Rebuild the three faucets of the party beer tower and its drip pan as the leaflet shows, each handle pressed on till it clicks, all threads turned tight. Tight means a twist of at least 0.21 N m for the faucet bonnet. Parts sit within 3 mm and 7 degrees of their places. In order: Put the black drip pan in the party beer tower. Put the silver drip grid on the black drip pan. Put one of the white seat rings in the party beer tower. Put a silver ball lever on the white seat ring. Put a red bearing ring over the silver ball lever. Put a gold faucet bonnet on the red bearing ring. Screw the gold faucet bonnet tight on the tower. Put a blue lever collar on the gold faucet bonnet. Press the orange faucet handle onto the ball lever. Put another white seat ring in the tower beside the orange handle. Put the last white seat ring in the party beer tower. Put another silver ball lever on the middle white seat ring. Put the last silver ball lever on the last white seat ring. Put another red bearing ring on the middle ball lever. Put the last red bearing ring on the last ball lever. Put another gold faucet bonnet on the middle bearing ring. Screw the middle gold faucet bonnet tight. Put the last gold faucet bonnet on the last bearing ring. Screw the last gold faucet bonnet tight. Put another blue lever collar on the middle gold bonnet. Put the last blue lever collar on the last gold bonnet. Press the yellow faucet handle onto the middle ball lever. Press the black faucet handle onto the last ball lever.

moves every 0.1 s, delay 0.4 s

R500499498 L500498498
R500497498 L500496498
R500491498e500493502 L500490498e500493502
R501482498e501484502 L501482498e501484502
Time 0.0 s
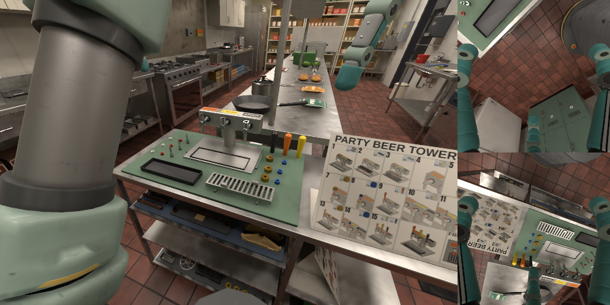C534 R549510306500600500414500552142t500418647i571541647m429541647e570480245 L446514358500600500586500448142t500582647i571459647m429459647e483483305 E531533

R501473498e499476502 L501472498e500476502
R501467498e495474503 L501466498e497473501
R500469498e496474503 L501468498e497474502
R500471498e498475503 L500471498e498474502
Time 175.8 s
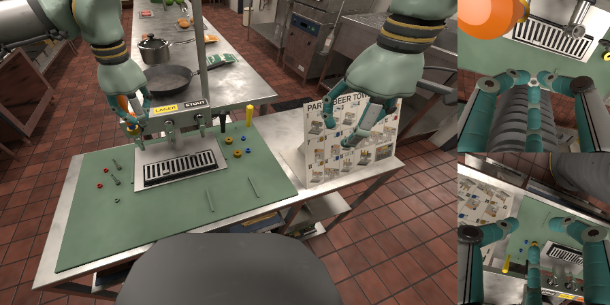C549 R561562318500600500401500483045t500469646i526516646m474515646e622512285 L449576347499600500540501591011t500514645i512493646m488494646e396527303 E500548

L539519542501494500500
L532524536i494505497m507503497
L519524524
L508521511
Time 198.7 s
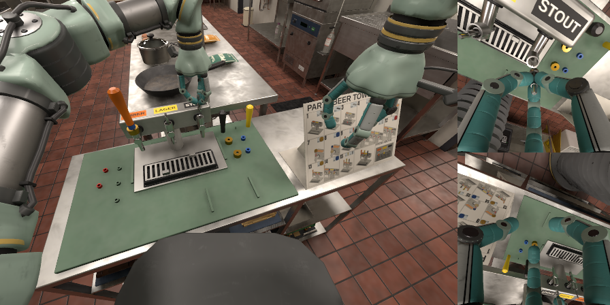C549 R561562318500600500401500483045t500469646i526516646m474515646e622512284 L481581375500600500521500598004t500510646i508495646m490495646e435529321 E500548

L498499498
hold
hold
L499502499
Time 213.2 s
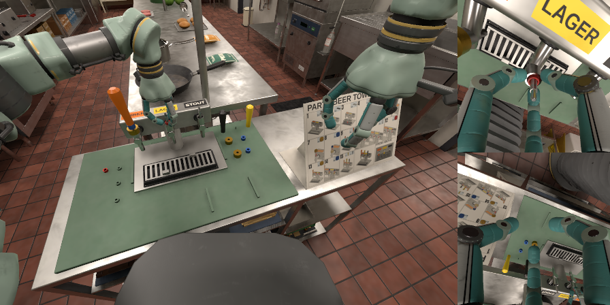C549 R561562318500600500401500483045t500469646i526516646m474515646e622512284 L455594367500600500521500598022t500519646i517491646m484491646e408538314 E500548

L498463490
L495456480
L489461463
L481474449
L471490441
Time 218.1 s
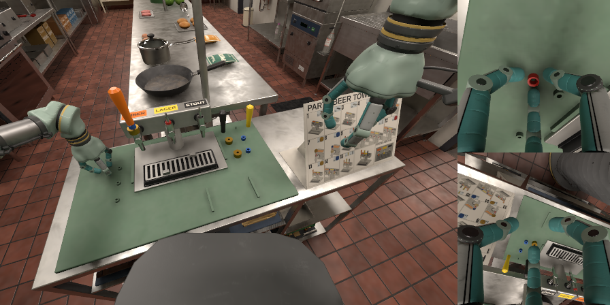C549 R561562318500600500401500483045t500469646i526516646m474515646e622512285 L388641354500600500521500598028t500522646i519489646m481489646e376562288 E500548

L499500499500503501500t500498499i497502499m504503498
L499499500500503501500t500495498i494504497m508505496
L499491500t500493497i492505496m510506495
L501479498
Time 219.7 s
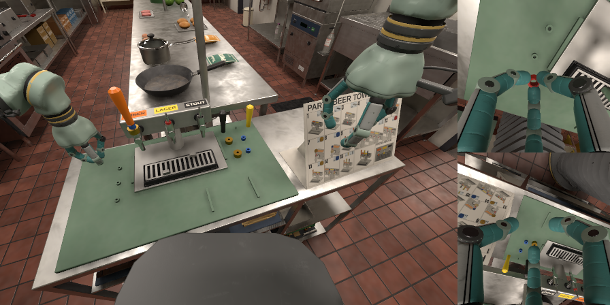C549 R561562318500600500401500483045t500469646i526516646m474515646e622512285 L404609341500600501526499597011t500513646i511493645m487493646e370548279 E500548

L556461505500499499500
L557464510
L558468517
L558472523500499500500
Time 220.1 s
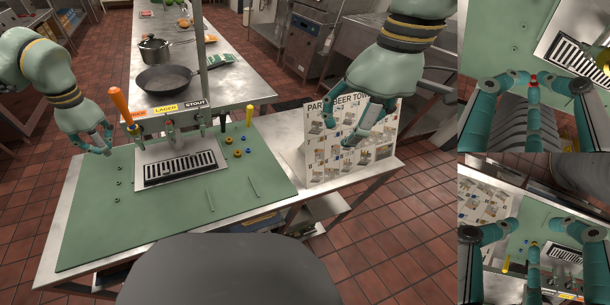C549 R561561318500600500401500483045t500469646i526516646m474515646e622512285 L421593336499600500525500597011t500513646i511493645m487493646e375539284 E500548

L557477530
L555482535500499500500
L553488539500499500500
L551493542
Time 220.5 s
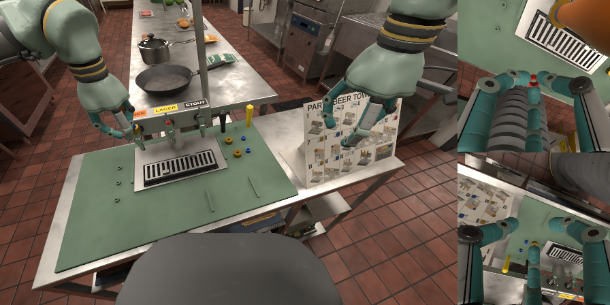C549 R561562318500600500401500483045t500469646i526516646m474515646e622512285 L440580340500600500524500597011t500513646i511493645m487493646e386531295 E500548

L548498546
L545502548501499499500
L539509547
L531514542
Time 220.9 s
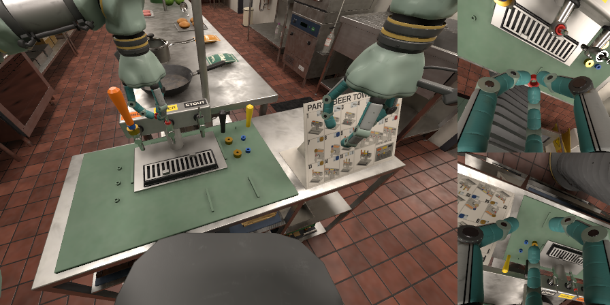C549 R561562318500600500401500483045t500469646i526516646m474515646e622512284 L459574351500600499523501597011t500513646i511493645m487493646e404525308 E500548

L519518528501499500500
L508517514
L501512503
hold
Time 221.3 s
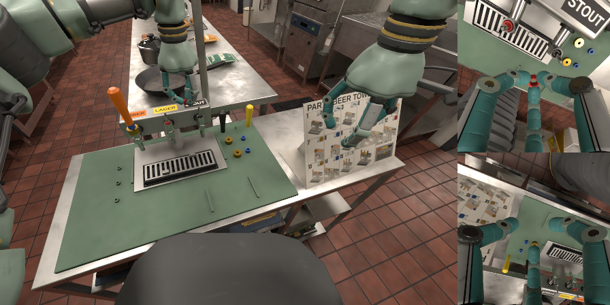C549 R561562318500600500401500483045t500469646i526516646m474515646e622512284 L475574367500600499522501598011t500513646i511493645m487493646e426525318 E500548

hold
hold
L499499499
hold
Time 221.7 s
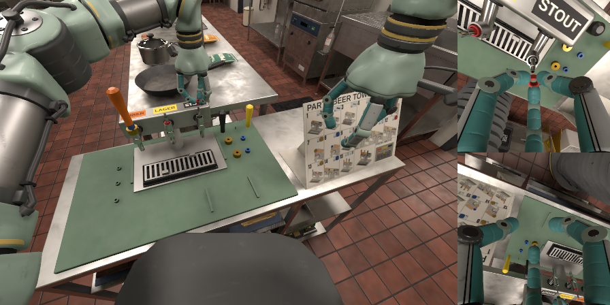C549 R561562318500600500401500483045t500469646i526516646m474515646e622512284 L480580375500600499521501598011t500513646i511493645m487493646e435529321 E500548

L498502499
L498506499
L498512499
L498517500
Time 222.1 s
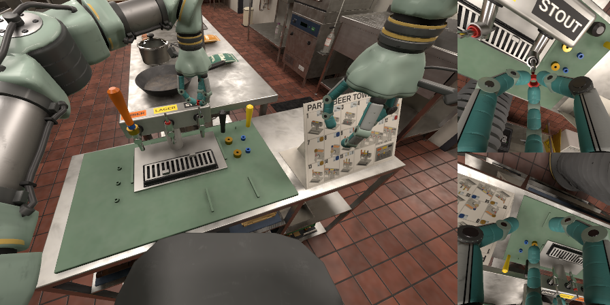C549 R561561318500600500401500483045t500469646i526516646m474515646e622512284 L481581375500600500521500598011t500513646i511493645m487493646e435529321 E500548

L498520499
L499520499
L499518498
L499516498
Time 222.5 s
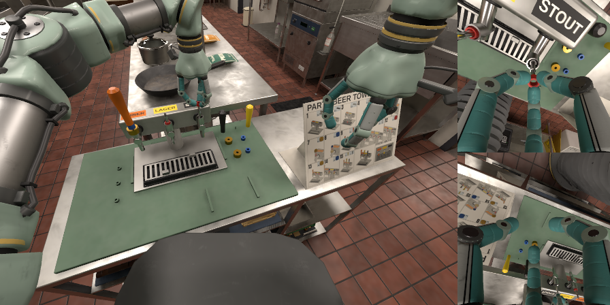C549 R561562318500600500401500483045t500469646i526516646m474515646e622512284 L480583375500600500521500598011t500513646i511493645m487493646e435530321 E500548

L499512498
L499508499
hold
hold
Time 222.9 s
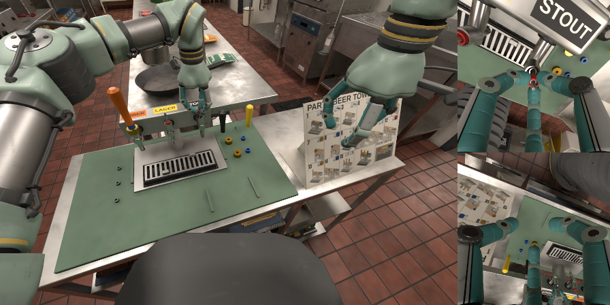C549 R561562318500600500401500483045t500469646i526516646m474515646e622512284 L480590375500600500521500598011t500513646i511493645m487493646e434534322 E500548

hold
L499500498
hold
Li495504498m507503497
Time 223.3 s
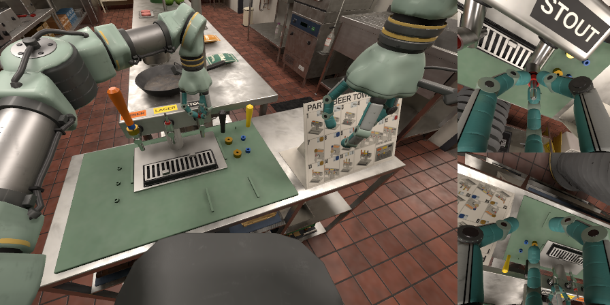C549 R561562318500600500401500483045t500469646i526516646m474515646e622512284 L480593376500600500521500598011t500513646i511493645m487493646e433537322 E500548

hold
hold
L498500498t500497499i498502499m504502499
Lt500500499i500500499m500501500
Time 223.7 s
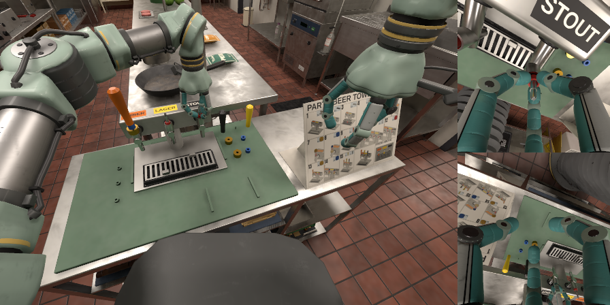C549 R561562318500600500401500483045t500469646i526516646m474515646e622512284 L480593376500600500521500598011t500513646i511493645m487493646e433537323 E500548

Lt500502500i501499500m499499500
Lt500503500i502498500m498499500
Lt500504500i504498500m497498499
hold
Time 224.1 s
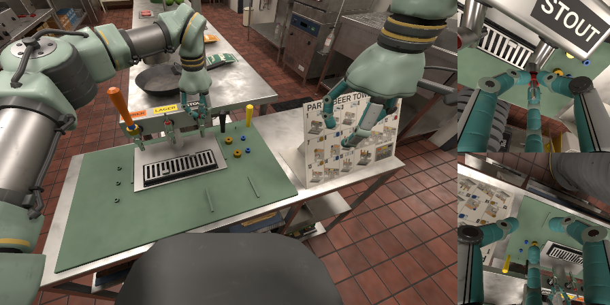C549 R561562318500600500401500483045t500469646i526516646m474515646e622512284 L480593375500600500521500598012t500513646i511494645m487493646e433537323 E500548

Li503498501
Lt500502500i502498501m499499500
Lt500502501i502499501m499499501
Li502499501
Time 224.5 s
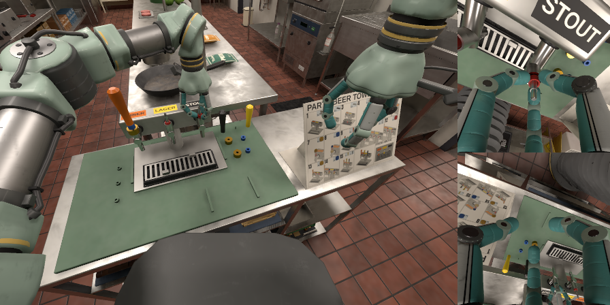C549 R561562318500600500401500483045t500469646i526516646m474515646e622512284 L480594375500600500521500598017t500517646i513492645m484492646e433537322 E500548

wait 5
L498499498
hold
hold
hold
L499490498t500502500i502499500m499499500
L498480498
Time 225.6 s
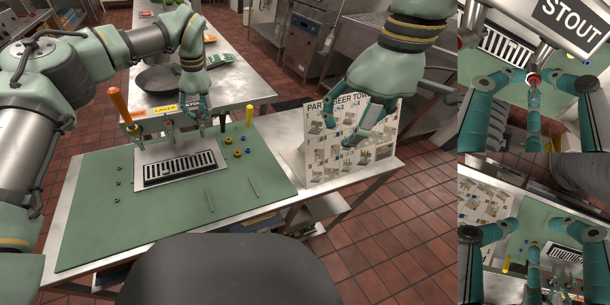C549 R561562318500600500401500483045t500469646i526516646m474515646e622512284 L480594375500600500521500598024t500520647i517490646m482490646e433537322 E500548

L497463495
L494453489
L486453475
L478461461
L471471452
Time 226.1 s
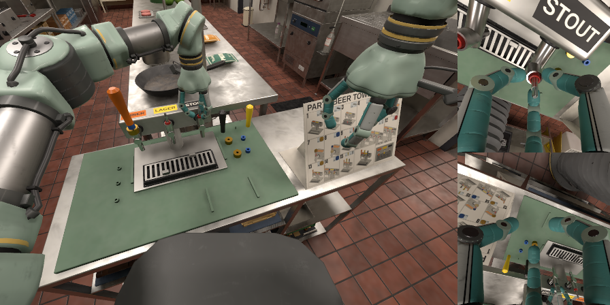C549 R561562318500600500401500483045t500469646i526516646m474515646e622512284 L479591375500600500521500598026t500521647i518490646m482490646e433535322 E500548

L469476448e452490479
L469479447
L469481446499499500500
L469483445499495500500
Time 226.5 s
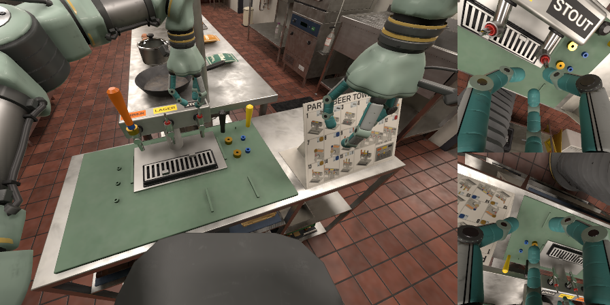C549 R561562318500600500401500483045t500469646i526516646m474515646e622512284 L476577369500600500521500598028t500522647i519489646m481489646e426526318 E500548

L469484445499488500500
L469485444499479500500
L469485445499473500500
L470487448499474500500
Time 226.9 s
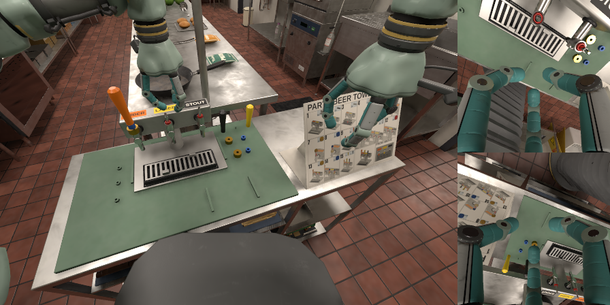C549 R561561318500600500401500483045t500469646i526516646m474515646e622512284 L466569351500600501521499598028t500522647i519489646m481489646e410522310 E500548

L473489452499480500500
L480492463
L486495474500495501500
L493497486
